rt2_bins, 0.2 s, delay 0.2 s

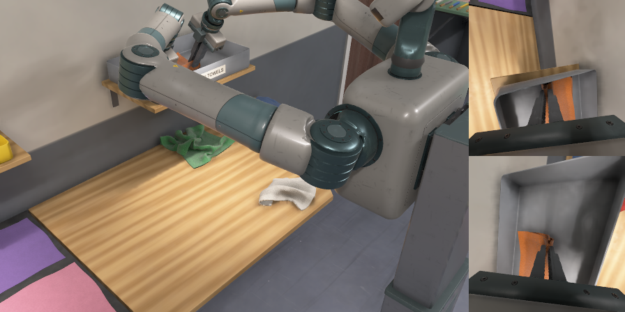R 833 -104 393, 51 0 -86, -86 0 -51, 8. L 832 99 392, 51 0 -86, 86 0 51, 7. Base. Camera -296 901 1015, 57 -61 -56, -73 -68 0

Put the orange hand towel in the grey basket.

0 127 128 127 127 129 128 240 127 128 127 129 129 128 243 128 128 128
